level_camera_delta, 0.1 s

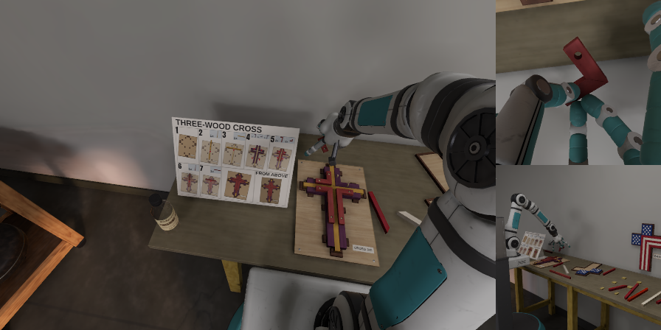R 273 582 569, 6 82 57, -37 -51 78, 6, tips 0 -11 145, 90 -29 145, 6 9 145, -6 9 145, -89 -29 145. Base. Camera 705, 0 80 61, 100 0 0

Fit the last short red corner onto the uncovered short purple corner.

R504499486495487492494t500511493i500500500m494492494r506491494l500500500 B500500500
